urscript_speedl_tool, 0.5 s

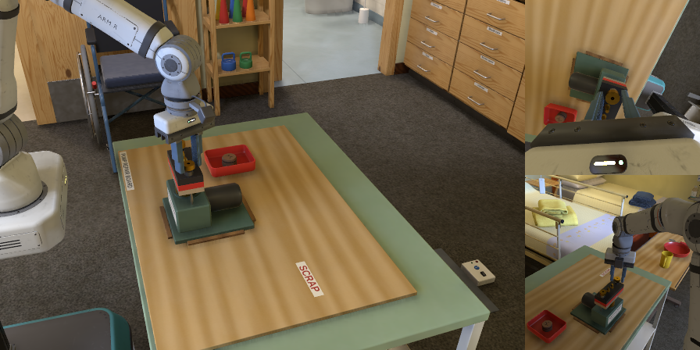R -153 558 914, 0 100 0, -74 -1 -67, 32. Base. Camera 746, 0 54 84, 100 0 0

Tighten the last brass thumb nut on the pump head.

speedl(in_tool([0.000, 0.002, 0.000, 0.00, 0.00, -0.01]), a=5)
rq_move(251)
set_base([0.000, 0.000, 0.000])
